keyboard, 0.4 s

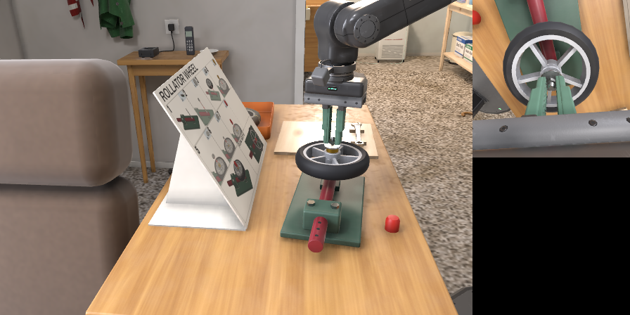R 183 329 826, 0 100 0, -90 0 43, 12. Camera 457, -1 41 91, 100 4 0

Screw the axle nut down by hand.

> e46 x12
